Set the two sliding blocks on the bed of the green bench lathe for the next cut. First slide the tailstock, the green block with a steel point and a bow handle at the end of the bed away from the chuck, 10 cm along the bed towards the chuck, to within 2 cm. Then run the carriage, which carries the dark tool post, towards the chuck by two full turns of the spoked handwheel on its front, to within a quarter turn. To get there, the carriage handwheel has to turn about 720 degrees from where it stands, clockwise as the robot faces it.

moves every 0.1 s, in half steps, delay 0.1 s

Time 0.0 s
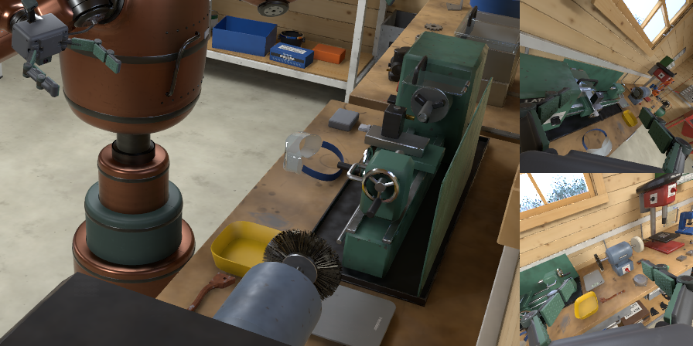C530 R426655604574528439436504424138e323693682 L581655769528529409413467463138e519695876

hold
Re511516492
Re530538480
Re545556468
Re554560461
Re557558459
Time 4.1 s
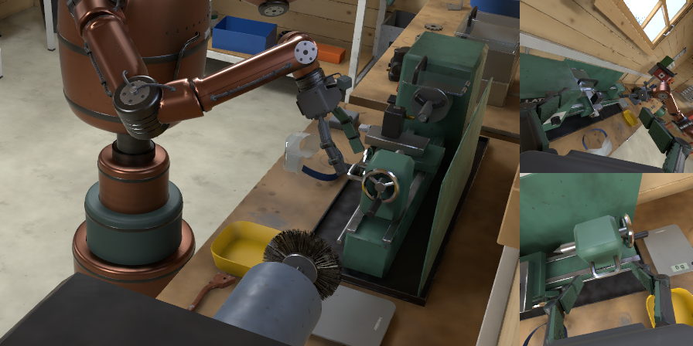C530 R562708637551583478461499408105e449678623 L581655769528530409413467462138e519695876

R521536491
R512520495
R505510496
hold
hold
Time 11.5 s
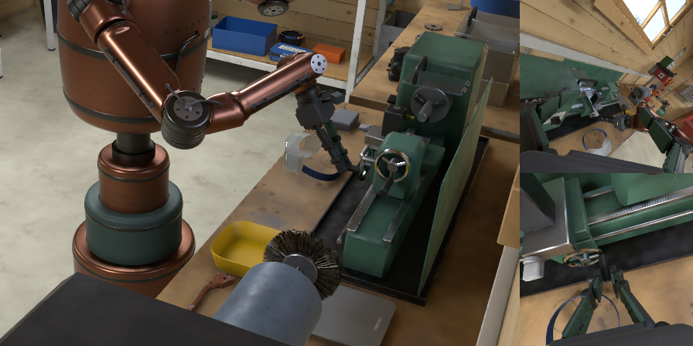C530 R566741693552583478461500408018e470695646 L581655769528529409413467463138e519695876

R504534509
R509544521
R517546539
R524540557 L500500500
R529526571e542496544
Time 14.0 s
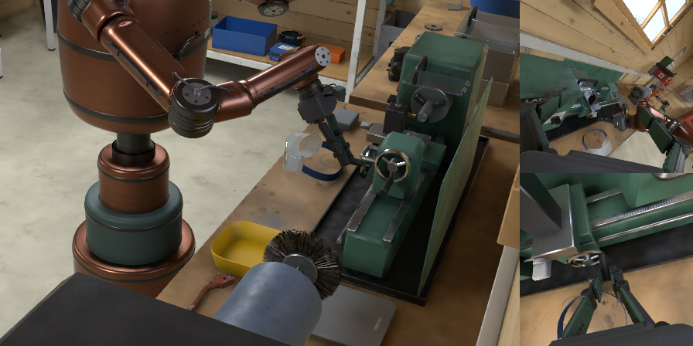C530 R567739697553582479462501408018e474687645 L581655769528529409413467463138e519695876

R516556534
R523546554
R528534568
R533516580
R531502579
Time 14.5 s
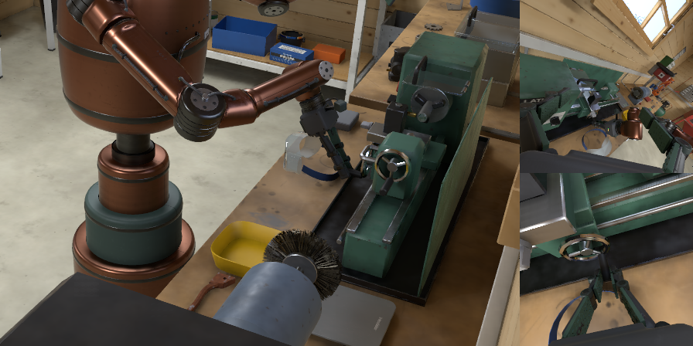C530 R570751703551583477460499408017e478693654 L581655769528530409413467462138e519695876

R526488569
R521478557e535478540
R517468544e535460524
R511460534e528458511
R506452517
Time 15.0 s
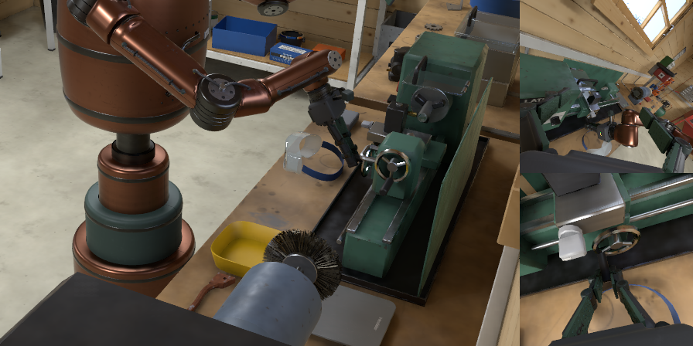C530 R576748716552582477460499408016e486690664 L581655769528530409413467462138e519695876

R500444504
R492442486
R485444469
R478456453
R472466439
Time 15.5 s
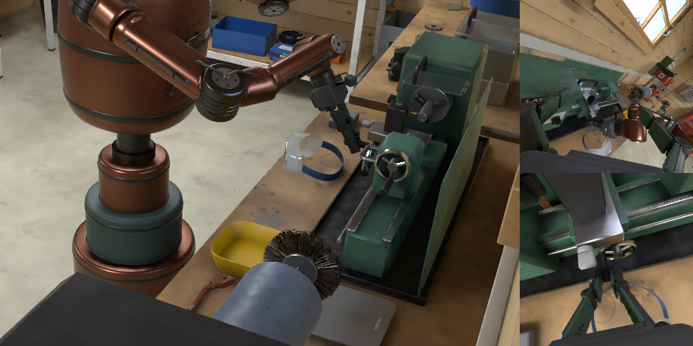C530 R576738715552583479462500408017e487683660 L581655770528529409414467462138e519695876

R470484431
R470500431
R475516438
R481526453
R488534468
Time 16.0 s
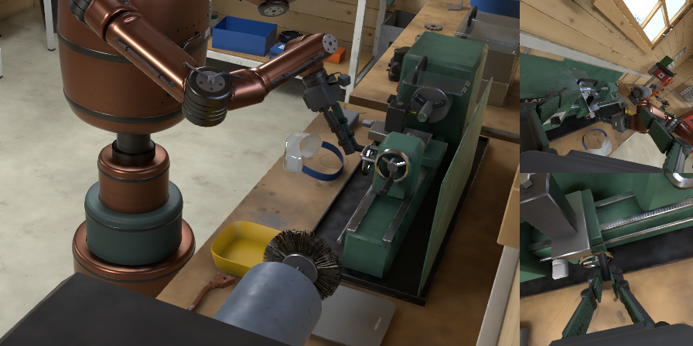C530 R570734703552583479462501407018e480682649 L581655769528529409413467463138e519695876

R494538483 L497498501
R498534492
R499532497
R500524500
L501500498
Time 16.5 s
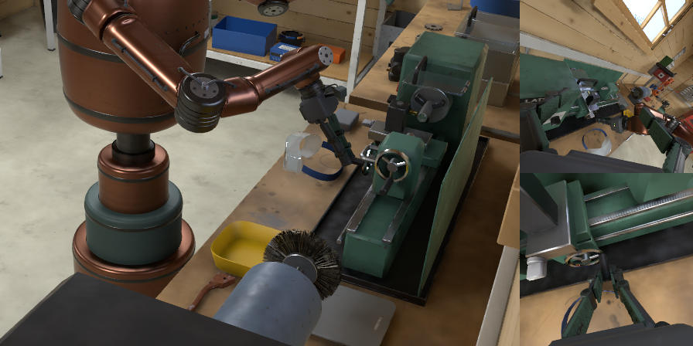C530 R569740700553582478461501408018e477685648 L581655769528529409413467463138e519695876

R501506498
hold
hold
R501502498500500500516
hold
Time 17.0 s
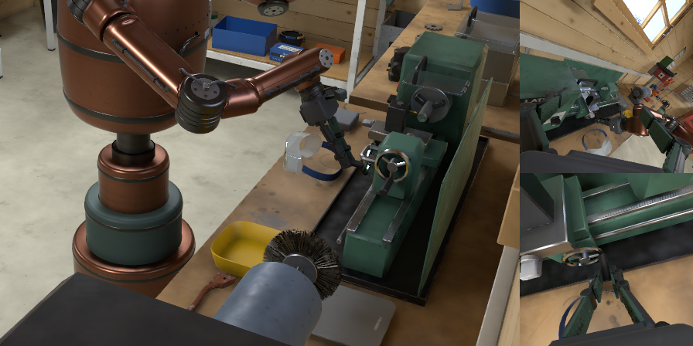C530 R569742700552582478461500408018e478685648 L581655769528529409413467462138e519695876

hold
hold
R497500501
hold
R494490503500500500540
R483472506500500500540
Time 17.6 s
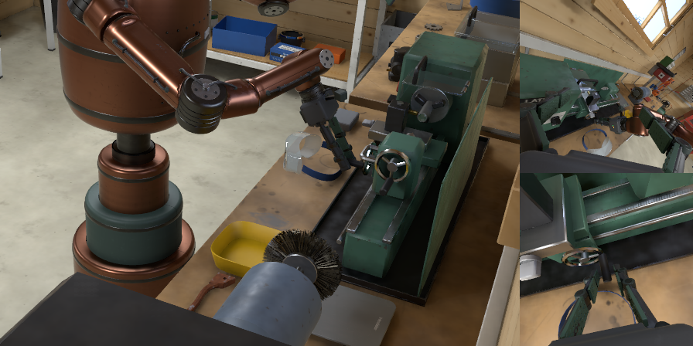C530 R569742700552582478461500408034e478685648 L581655769528529409413467462138e519695876

R468442512500500500540
R454416518500500500540
R447396521500500500540
R446388523499500502540
R454396518499500502538
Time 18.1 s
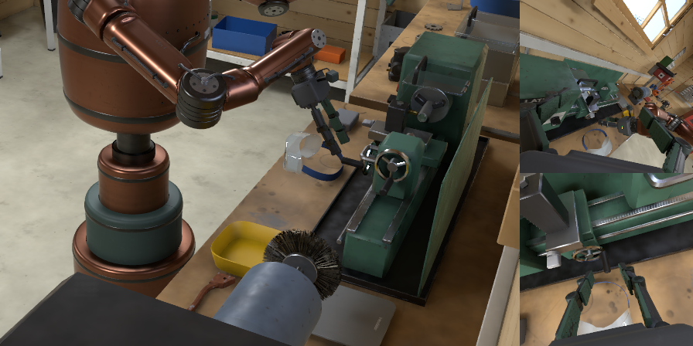C530 R562728703553582478461500408062e478680646 L581655769528529409413467463138e519695876

R464414515
R477442508
R489470503
hold
hold
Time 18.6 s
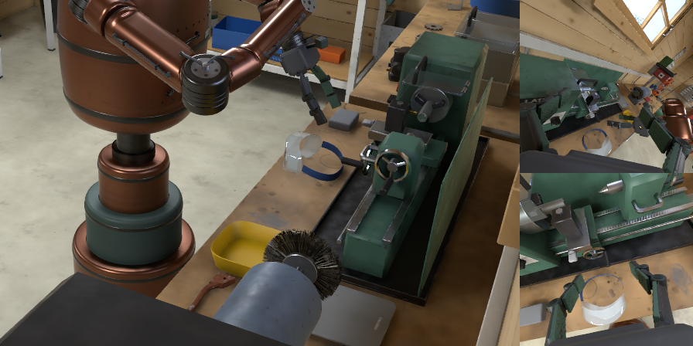C530 R554711706552582478462500408100e480672644 L581655769528529409413467463138e519695876

hold
hold
hold
hold
hold
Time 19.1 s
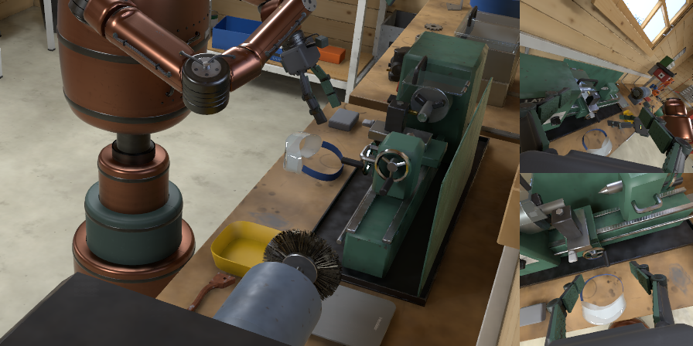C530 R554711706552583478461500408100e480672645 L581655769528529409413467463138e519695876

hold
hold
hold
hold
hold
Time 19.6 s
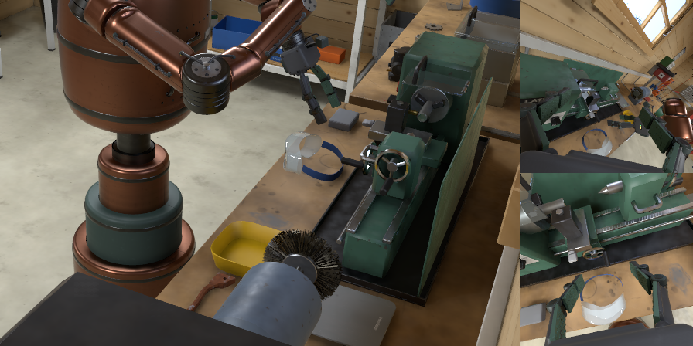C530 R554711706552583478461500408100e480672645 L581655769528529409413467463138e519695876

done
